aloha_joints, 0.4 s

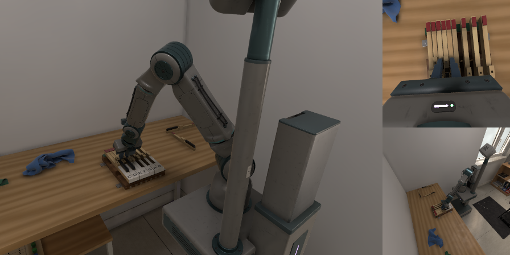R joints -58 30 -34 126 -11 0 44, 530 195 70, 54 0 -84, -1 -100 -1, 18. Torso joints 450. Base. Camera -376 561 649, 70 -58 -41, -62 -78 5
[-1.016, 0.521, -0.602, 2.193, -0.200, 0.004, 0.767, 0.16, 0.450, 0.000, 0.000, 0.000]

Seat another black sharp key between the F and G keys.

[-0.969, 0.402, -0.601, 2.195, -0.235, 0.089, 0.709, 0.16, 0.450, 0.000, 0.000, 0.000]
